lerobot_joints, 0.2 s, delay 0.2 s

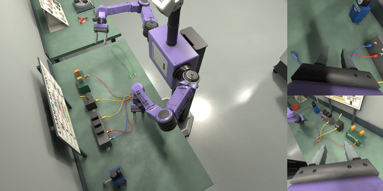R joints 103 111 92 121 110 79 -71, 412 -361 1169, 45 67 -59, 83 -56 -1, 56. L joints 99 39 61 130 7 141 101, 400 235 973, 31 64 -70, 90 -43 1, 41. Torso joints 809. Base. Camera 545 753 2155, -18 -49 -85, -90 43 -5
{"right_j1.pos": 102.8, "right_j2.pos": 111.1, "right_j3.pos": 92.2, "right_j4.pos": 120.9, "right_j5.pos": 109.9, "right_j6.pos": 79.2, "right_j7.pos": -71.3, "right_grip.pos": 60, "left_j1.pos": 99.4, "left_j2.pos": 39.1, "left_j3.pos": 60.9, "left_j4.pos": 130.0, "left_j5.pos": 6.7, "left_j6.pos": 141.3, "left_j7.pos": 101.2, "left_grip.pos": 44, "t1.pos": 808.8, "forward.pos": 0.0, "left.pos": 0.0, "turn_left.pos": 0.0}

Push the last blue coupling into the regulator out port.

{"right_j1.pos": 102.7, "right_j2.pos": 111.2, "right_j3.pos": 92.1, "right_j4.pos": 121.0, "right_j5.pos": 110.0, "right_j6.pos": 79.0, "right_j7.pos": -71.4, "right_grip.pos": 60, "left_j1.pos": 96.5, "left_j2.pos": 36.0, "left_j3.pos": 62.9, "left_j4.pos": 128.8, "left_j5.pos": 14.8, "left_j6.pos": 151.9, "left_j7.pos": 115.9, "left_grip.pos": 50, "t1.pos": 809.8, "forward.pos": 0.0, "left.pos": 0.0, "turn_left.pos": 0.0}
